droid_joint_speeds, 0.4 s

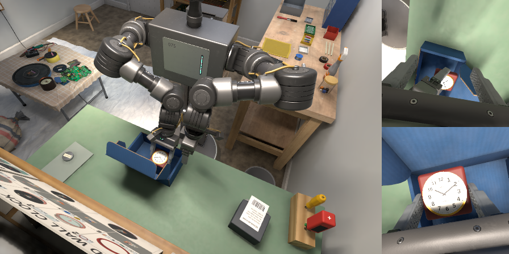R joints 109 -15 -115 100 -69 -9 26, 498 56 117, 42 -2 -91, -5 -100 0, 73. L joints 120 28 -110 114 -71 22 86, 481 178 230, 0 -7 -100, 100 1 0, 90. Torso joints 724. Base. Camera 879 313 922, -58 -20 -79, -39 92 5

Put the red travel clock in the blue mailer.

[-0.08, -0.02, -0.06, -0.03, 0.03, -0.07, -0.01, 0.40, 0.00, 0.00, 0.00, 0.00, 0.00, 0.00, 0.00, 0.18, 0.000, 0.000, 0.000, 0.000]
